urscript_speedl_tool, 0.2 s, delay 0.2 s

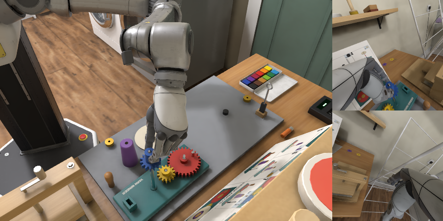R -492 361 276, 0 100 0, 27 0 -96, 104, tips 9 -10 133, 25 112 135, 7 113 135, -11 113 131. L -47 476 349, -34 93 -12, -29 2 96, 6, tips 16 -35 134, 17 -66 135, 7 -48 68, -11 -47 60. Camera 651, -2 71 70, 100 3 0

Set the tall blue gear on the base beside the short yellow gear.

speedl(in_tool([0.000, 0.000, 0.000, 0.00, 0.00, 0.00]), a=5) # right
rq_move(0) # right
set_thumb([0.000, 0.000, 0.000]) # right
set_index([0.000, 0.000, 0.000]) # right
set_middle([0.000, 0.000, 0.000]) # right
set_ring([0.000, 0.000, 0.000]) # right
speedl(in_tool([-0.064, 0.006, 0.163, 0.00, 0.00, 0.00]), a=5) # left
rq_move(255) # left
set_thumb([0.000, 0.000, 0.000]) # left
set_index([0.000, 0.000, 0.000]) # left
set_middle([0.000, 0.000, 0.000]) # left
set_ring([0.000, 0.000, 0.000]) # left
